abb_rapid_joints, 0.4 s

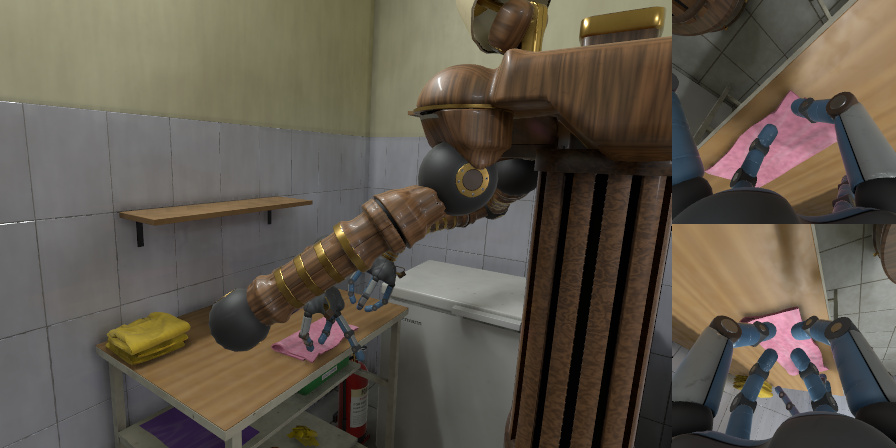R joints 75 75 -118 135 45 -59 -43, 525 -204 94, 35 29 -89, -43 89 13, 34, tips 0 -27 179, 26 0 178, 0 26 179, -27 0 178. L joints 42 55 -101 121 48 -98 -9, 518 52 56, 11 1 -99, -3 100 0, 32, tips 0 26 179, 146 0 157, 0 -26 179, -146 0 157. Torso joints 382. Base. Camera -132 897 592, 56 -81 -17, -82 -58 3
T_ROB_R: MoveAbsJ [74.9,74.7,-118.0,135.2,45.5,-58.5,-43.0], vmax, fine, tool0;
T_ROB_R: g_MoveTo 33.8;
T_ROB_R: Set_thumb [0.0,-27.1,179.1];
T_ROB_R: Set_index [26.3,-0.1,178.5];
T_ROB_R: Set_middle [0.2,26.3,178.7];
T_ROB_R: Set_ring [-26.5,0.4,178.3];
T_ROB_L: MoveAbsJ [41.6,55.4,-101.5,120.9,48.2,-97.8,-8.9], vmax, fine, tool0;
T_ROB_L: g_MoveTo 32.4;
T_ROB_L: Set_thumb [0.0,26.3,178.7];
T_ROB_L: Set_index [145.7,-0.1,157.4];
T_ROB_L: Set_middle [0.2,-25.7,178.5];
T_ROB_L: Set_ring [-146.4,0.2,157.2];
Set_torso [382.3];
Set_base [0.0,0.0,0.0];

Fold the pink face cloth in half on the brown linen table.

T_ROB_R: MoveAbsJ [76.9,75.5,-118.8,135.3,45.7,-55.1,-46.1], vmax, fine, tool0;
T_ROB_R: g_MoveTo 34.1;
T_ROB_R: Set_thumb [0.0,-26.6,178.2];
T_ROB_R: Set_index [26.7,-0.1,178.7];
T_ROB_R: Set_middle [0.2,26.7,178.8];
T_ROB_R: Set_ring [-26.9,0.4,178.5];
T_ROB_L: MoveAbsJ [40.6,54.2,-101.4,120.0,45.6,-98.1,-5.1], vmax, fine, tool0;
T_ROB_L: g_MoveTo 32.7;
T_ROB_L: Set_thumb [0.0,26.7,178.9];
T_ROB_L: Set_index [146.0,-0.1,157.1];
T_ROB_L: Set_middle [0.2,-26.3,178.5];
T_ROB_L: Set_ring [-146.4,0.2,157.4];
